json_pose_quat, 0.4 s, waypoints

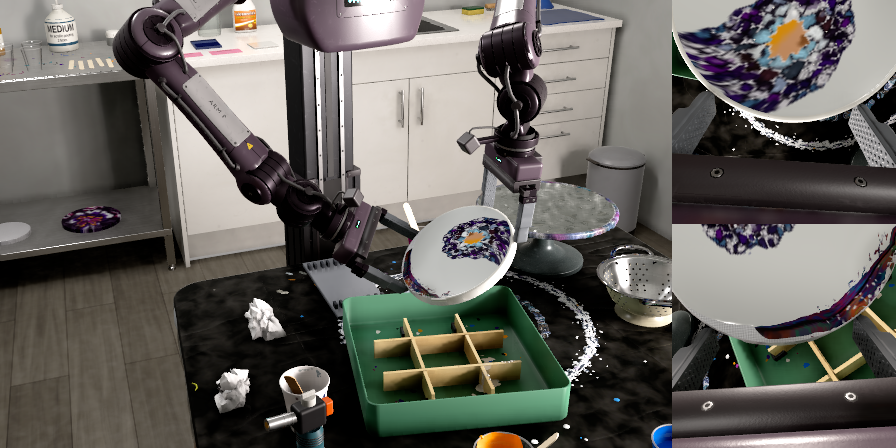R 467 -140 199, 46 73 -50, 63 -67 -39, 110. L 566 -13 287, -10 -1 -100, -97 22 9, 110. Base. Camera 1480 -822 819, -80 43 -41, 48 87 -2
{"right": {"position": [0.467, -0.140, 0.199], "rotation": [0.334, -0.835, -0.232, -0.370], "gripper": 0.110}, "left": {"position": [0.566, -0.013, 0.287], "rotation": [0.041, 0.622, -0.781, -0.026], "gripper": 0.110}, "base": [0.000, 0.000, 0.000]}

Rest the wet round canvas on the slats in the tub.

{"right": {"position": [0.472, -0.134, 0.207], "rotation": [0.350, -0.824, -0.251, -0.367]}, "left": {"position": [0.557, -0.019, 0.282], "rotation": [0.061, 0.628, -0.776, -0.025]}}
